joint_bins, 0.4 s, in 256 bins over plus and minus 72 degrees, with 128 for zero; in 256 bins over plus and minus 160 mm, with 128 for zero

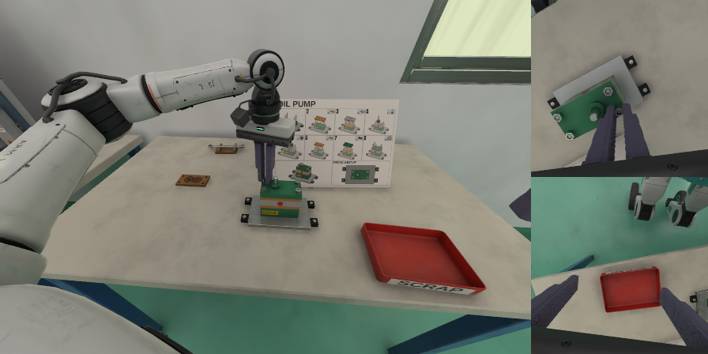R joints 145 47 -116 96 -52 103 -135, 400 -259 273, 0 1 -100, 0 100 1, 128. L joints 103 37 -89 88 -80 99 -128, 503 191 122, 1 0 -100, 0 100 0, 12. Torso joints 298. Base. Head 24 38. Camera 149 35 429, 72 32 -62, 40 -92 0

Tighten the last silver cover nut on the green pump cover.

128 128 128 128 128 128 128 255 128 128 128 128 128 128 123 0 128 128 128 128 128 128
